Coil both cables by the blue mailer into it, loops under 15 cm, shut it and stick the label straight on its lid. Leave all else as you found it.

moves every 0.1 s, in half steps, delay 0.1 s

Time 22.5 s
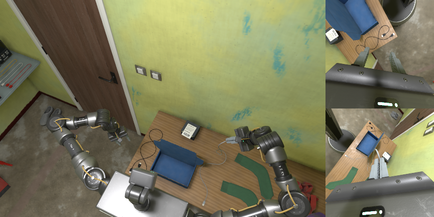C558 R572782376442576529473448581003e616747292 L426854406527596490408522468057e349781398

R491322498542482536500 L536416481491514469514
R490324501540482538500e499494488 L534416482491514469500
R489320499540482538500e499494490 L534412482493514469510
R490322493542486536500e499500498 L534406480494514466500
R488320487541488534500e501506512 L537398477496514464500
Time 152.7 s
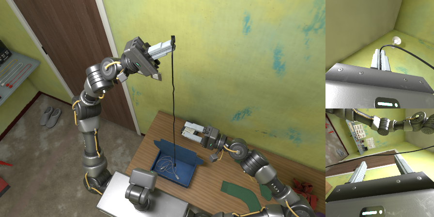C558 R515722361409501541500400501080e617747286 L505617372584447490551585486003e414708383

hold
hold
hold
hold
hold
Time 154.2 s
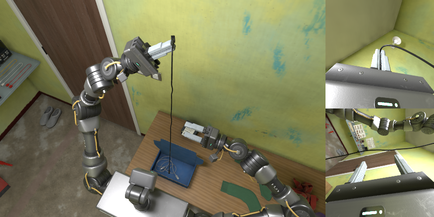C558 R515722361409501541500400501080e617747286 L505617372584447490551585486003e414708383

hold
hold
hold
hold
hold
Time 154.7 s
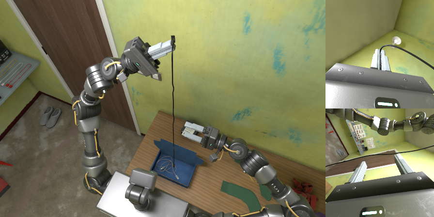C558 R515722361409501541500400501080e617747286 L505617372584447490551585486003e414708383

hold
hold
hold
hold
hold
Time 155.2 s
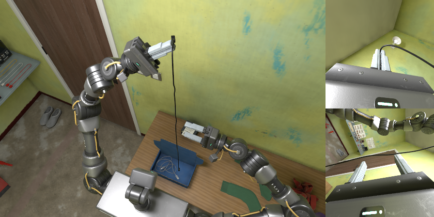C558 R515722361409501541500400501080e617747286 L505617372584447490551585486003e414708383

hold
hold
hold
hold
hold
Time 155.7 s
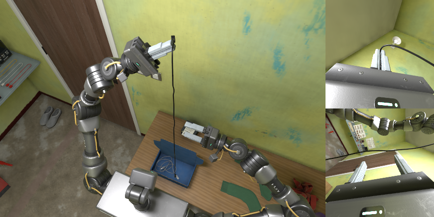C558 R515722361409501541500400501080e617747286 L505617372584447490551585486003e414708383

hold
hold
hold
hold
hold
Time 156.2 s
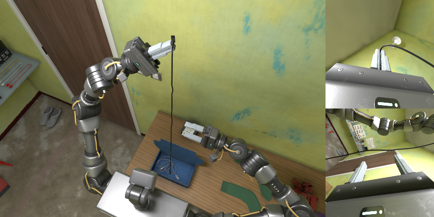C558 R515722361409501541500400501080e617747286 L505617372584447490551585486003e414708383

hold
hold
hold
hold
hold
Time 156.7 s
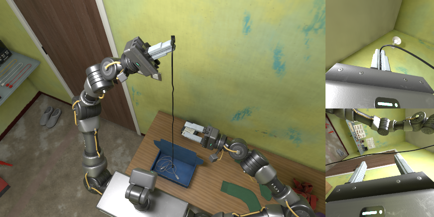C558 R515722361409501541500400501080e617747286 L505617372584447490551585486003e414708383

hold
hold
hold
hold
hold
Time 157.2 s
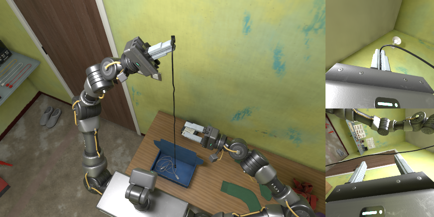C558 R515722361409501541500400501080e617747286 L505617372584447490551585486003e414708383

hold
hold
hold
hold
hold
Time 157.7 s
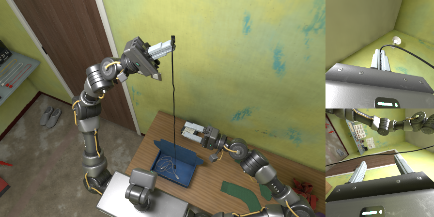C558 R515722361409501541500400501080e617747286 L505617372584447490551585486003e414708383

hold
hold
hold
hold
hold
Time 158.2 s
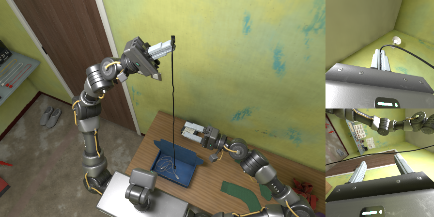C558 R515722361409501541500400501080e617747286 L505617372584447490551585486003e414708383

hold
hold
hold
hold
hold
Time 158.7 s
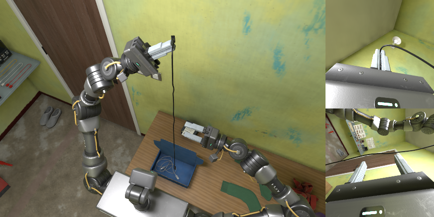C558 R515722361409501541500400501080e617747286 L505617372584447490551585486003e414708383

hold
hold
hold
hold
hold
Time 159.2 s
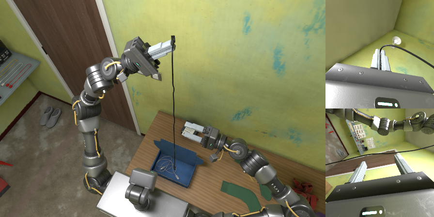C558 R515722361409501541500400501080e617747286 L505617372584447490551585486003e414708383

hold
hold
hold
R503500512
R508500527
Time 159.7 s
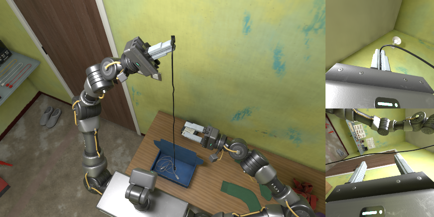C558 R515722361409501541500400501080e617747286 L505617372584447490551585486003e414708383

R513500552
R514500571e489494543
R500502579e483488555
R477502573e476482561
R445500562e468476570
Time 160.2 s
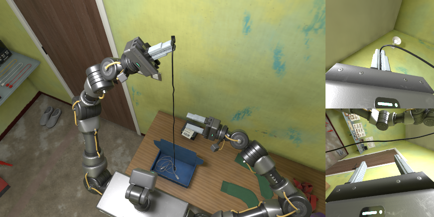C558 R518722373409501541499400501080e615746294 L505617372584447490551585486003e414708383

R424498547e462472569 L498500501
R415498529e461470559 L505500517500498500500
R422500512e467472543 L517502543499496502500
R440500488e479478521 L540508588497494505500
R458500469e490482501 L563518625498490507500
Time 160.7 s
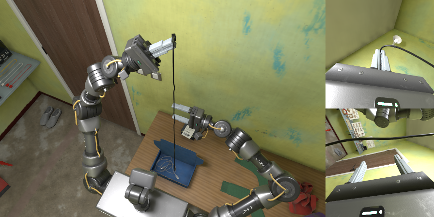C558 R501722383409501541499400501080e607740309 L506617376585448491551585486003e415709383

R474500453e497486484 L580538654498488509500
R481500447e500486477 L585560658499486511500
R481498447e502488477 L581588649499486511500
R477496448e500486479 L571612638499486511500
R473496451e500486479 L555636617499488511500
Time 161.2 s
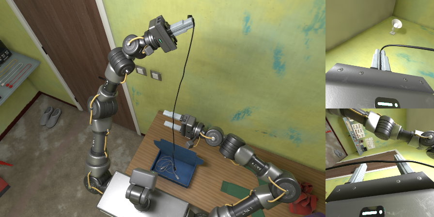C558 R494722373409501541500400501080e605736306 L523628409589454499545589490003e431712385

R472496452e498484478 L544656602499488511500
R472498452e498484478 L535674579499490513500
R475498451e496484478 L527680559502492514500
R480496452504500499500e496484478 L518688534504500520500
R482492451508500498500e496484480 L513696515505512524500
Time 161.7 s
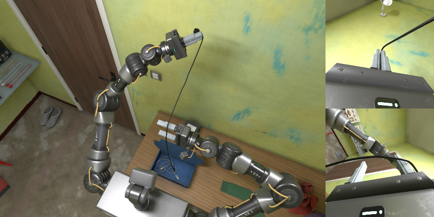C558 R488721362409501541500400501080e605732301 L534666432593463508538592493003e426733405

R485484463513498496500e493484483 L504698501496524528500
R489472478515500496500e492484488 L498700494484534532500
R497454503518500497500e491486496 L494700487464544535500
R504438520520500498500e489488505 L489696478446548536500
R509428533523500500500e487490512 L481690456434548538500
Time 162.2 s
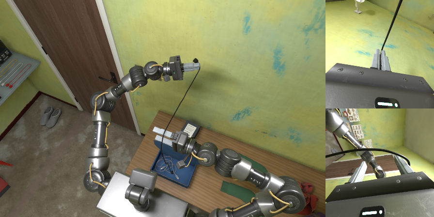C558 R485716355409499541497400491080e604729298 L535713433598484491514597480003e415755417

R515424537523500500500e485490515 L470682434426546540500
R517428545519500501500 L454668411424538539500
R520438555515502502500 L434652402423526537500
R525452572511502503500 L408632398421516537500
R533464584 L386610402421508535500
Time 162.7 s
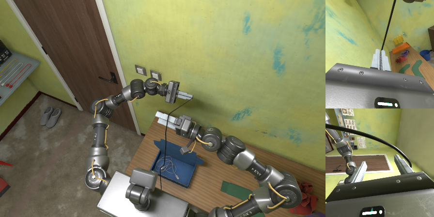C558 R489700365409493540497403476079e601727302 L527755417593499463474568432003e404780422

R539478597 L371574413419504536500
R544484602 L368540418415502537500
R547486605e480510552 L389498420411502538500
R550484608501500502500e474508555 L421464415410502541500e427484471
R552482608e467508559 L465428408408502541500e477456494
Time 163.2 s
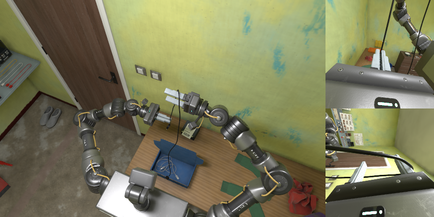C558 R498694388409491540498404473080e597730314 L498771396592500461461500408003e376796414

R551482606 L499400404406502542500e521432515
R546486595 L527378400407502539500e562410526
R540492580 L542360400409502539500
R526498555 L541344403411500538500
R515502531 L533336411413500538500
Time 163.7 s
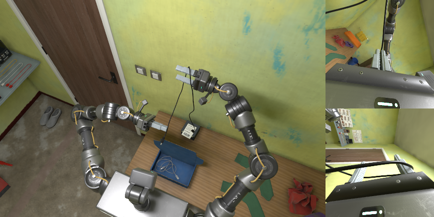C558 R509690412409490540498404473079e589732328 L498747373591500459473426439003e382778417

R505506511 L523324427413498538500
R499510496 L517316443409500539500
R491514482 L511314466407500539500e550368456
R487518468 L510320485405500540500
R483520457 L513332509406498542500
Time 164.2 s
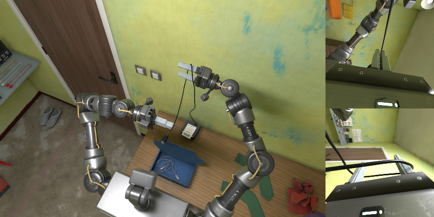C558 R510692415409490540499404473079e588734330 L504705357591500459503400506003e399745412

R479524450 L519344528405498540500
R479522448 L525366551406498536500
R477522448 L533388570405498532500
R477520450 L537418585401494525500
R476522455 L536442588399492519500
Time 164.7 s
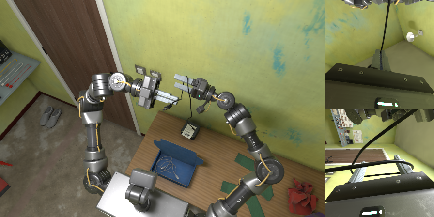C558 R506697404409490541499404473079e595734322 L509670365592499460531439573003e412726401

R480516460 L532472582401492516500
R481512464 L529490577399496519500
R485504471 L527506571400500521500
R489498476 L524518568400504521500e530540525
R492492479 L520542563405508525500
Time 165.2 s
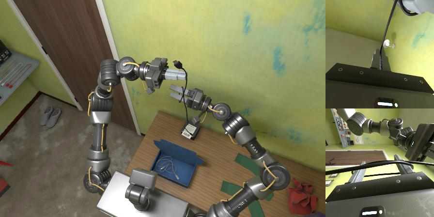C558 R501701394409490541499404473079e599734317 L516663384594485471532517593003e422729404

R492490479 L512566557417514528500
R487486477 L502596537439520534500
R486484473 L491616513462524536500
R486484475 L482604489486524529500
R489488478 L481578476500518521500
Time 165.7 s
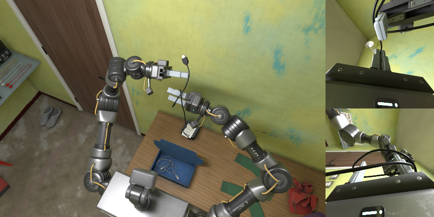C558 R499698389409490540499404473079e599732314 L519681395594491468528574561003e426742411

R494494485 L488540479
L497518488504504505500
hold
L502500501
hold
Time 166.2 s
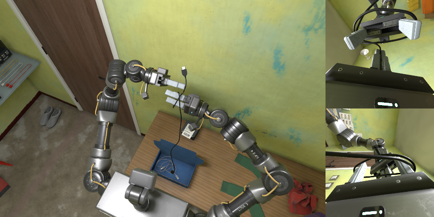C558 R497697386409490540499404473079e599731313 L516691391592500460526577559003e425746413

hold
R498498499
L497498497
R498498499
hold
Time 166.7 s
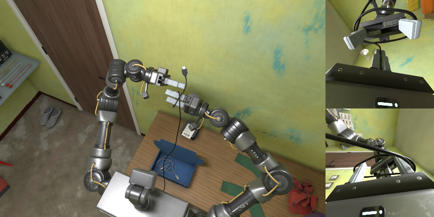C558 R497697386409490540499404473079e599731313 L516691392592500460526577559003e425746413

hold
hold
hold
L500502500500500500510
L501506504500500500530
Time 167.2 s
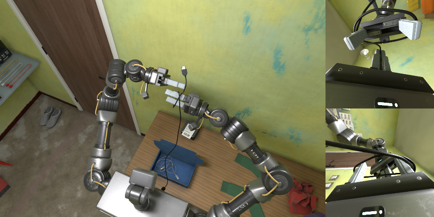C558 R497697386409490540499404473079e599731313 L516691392592500460526577559003e425746413

L502510508
L506516513500500500540
R500500500 L506518513500500500539
L506520515
L506524515
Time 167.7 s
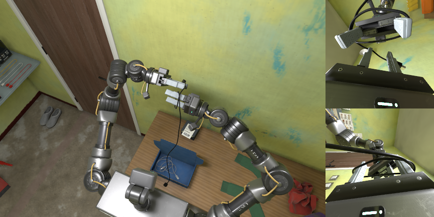C558 R497697386409490540499404473079e599731313 L517694393592500460526577559049e425748414

L507532519
L512546526
L513556532
L515566537
L513566538
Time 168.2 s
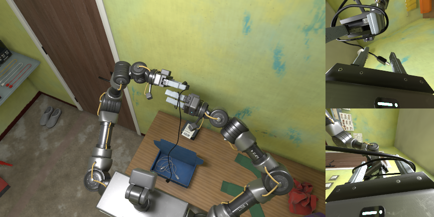C558 R497697386409490540499404473079e599731313 L520703398592500460526577559059e425756417

L502564537e484550515
L485558535
L455552538
L430548539
L417552530506500498500
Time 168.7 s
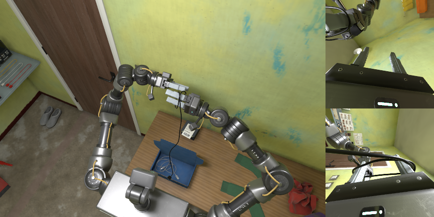C558 R498697386409490540499404473079e599731313 L518717408592500460526577559059e420768421

R495498497496500499500 L417568516511500495500
R496496495492500500500 L430594489522502489500
R499494490488500501500 L450620463532502487500
R501494487485500500500 L462642442539502484500
R501494487485500500500 L467650430543500481500
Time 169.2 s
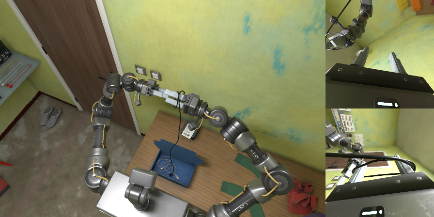C558 R497696386409492541499403477079e599730312 L501736409592500460530567568059e404788422

R498494486485500500500 L467652428544502481500
R497494488485498500500 L465652429546502480500
R494492487485498500500 L465654431544502481500
R497494488484500501500 L467656428544502481500
R497496488484500501500 L469648430543502481500
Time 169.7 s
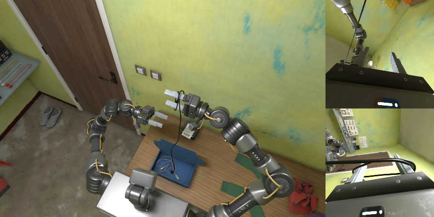C558 R497695383409496541499401489079e598728310 L493772393592500460538533587059e387819413

R499494488485500500500 L471636436541502482500
R500496492490500501500 L477608450532500487500
R498496494494500500500 L484574465522500491500
R499498498 L493538483
hold
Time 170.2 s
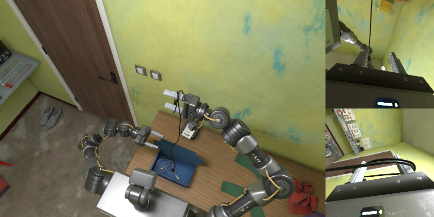C558 R496694380409500541500400500079e597726309 L486801380592500460540502592059e373839395

hold
hold
hold
R499500498
hold
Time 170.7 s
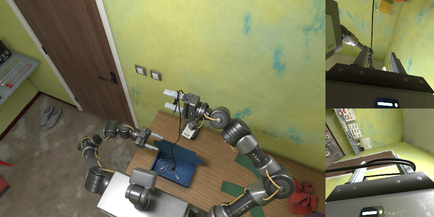C558 R496694381409501541500400500079e597726309 L486803379592500460540500592059e372840394

hold
R502500499
hold
L499500498
R499500498
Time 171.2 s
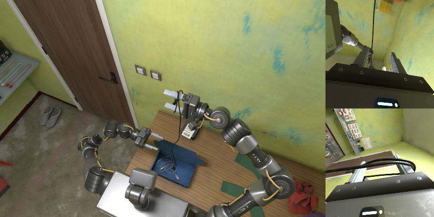C558 R496694380409501541500400500079e597726309 L486803379592500460540500592059e372839394

hold
hold
hold
hold
hold
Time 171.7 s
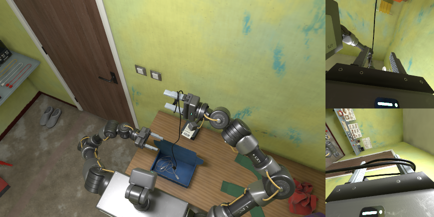C558 R496694380409501541499400500079e597726309 L486803379592500460540500592059e372839394

hold
hold
hold
hold
hold
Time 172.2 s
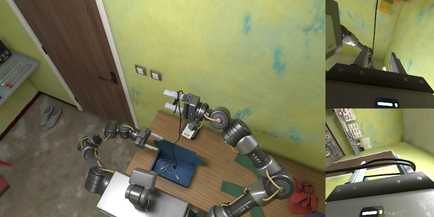C558 R496694380409501541499400500079e597726309 L486803379592500460540500592059e372839394

hold
hold
hold
hold
hold
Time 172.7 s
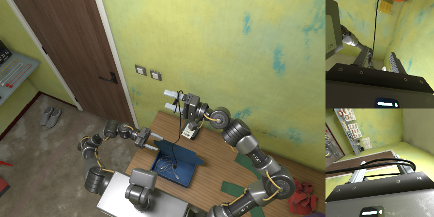C558 R496694380409501541500400500079e597726309 L486803379592500460540500592059e372839394

hold
hold
hold
hold
hold
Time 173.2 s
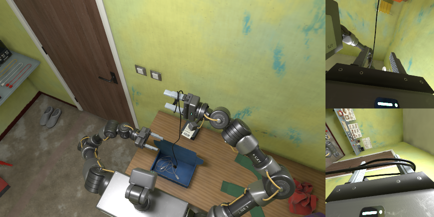C558 R496694380409501541499400500079e597726309 L486803379592500460540500592059e372839394

hold
hold
L512500490500500500503
L526502476500500500509
L550504456
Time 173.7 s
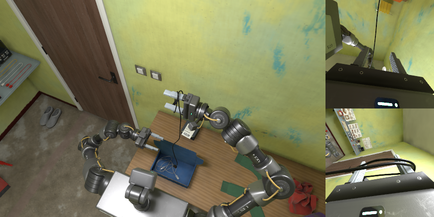C558 R496694380409501541499400500079e597726309 L487803378592500460540500592060e373840394

L567506443500500500504
L576504438
L576502445
L566502460
L552500472502500499460
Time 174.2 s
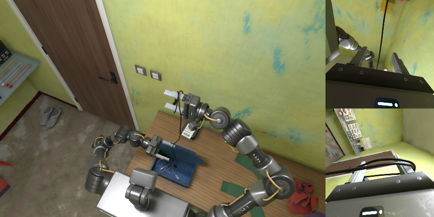C558 R496694380409501541500400500079e597726309 L503804366591500460540500591070e392846397

L531502485500500500460
L517500493500500500460
L506500498500500500460
L502500499500500500460
L499500498500500500465
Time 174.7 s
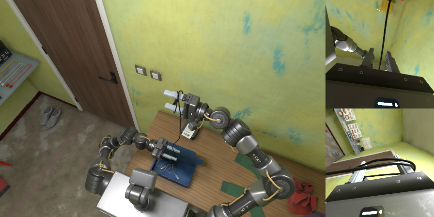C558 R496694380409501541499400500079e597726309 L509805363591500459541500591027e402848398

hold
L497498503
L494500508
L483500521
L476500532
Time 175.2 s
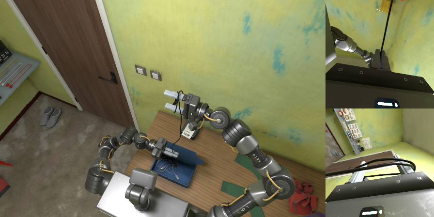C558 R496694380409501541500400500079e597726309 L509805364591500459541500591003e402848398

L473498535
L477500529
L486500517
hold
hold
